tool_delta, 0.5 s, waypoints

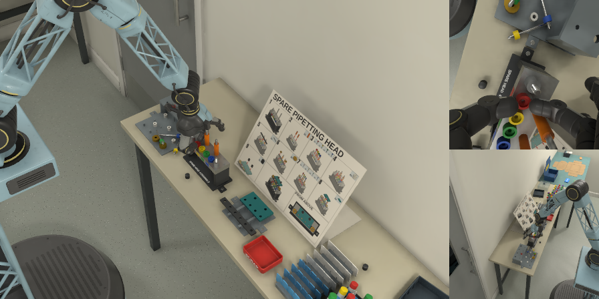R -85 1410 1371, 9 99 15, 56 -17 81, 13, tips 0 -20 158, 30 95 176, 0 17 161, -30 95 176. Base. Camera 1509, 0 72 69, 100 0 0

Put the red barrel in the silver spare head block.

R500500500500500500509t500495500i500507496m500506500r500507497
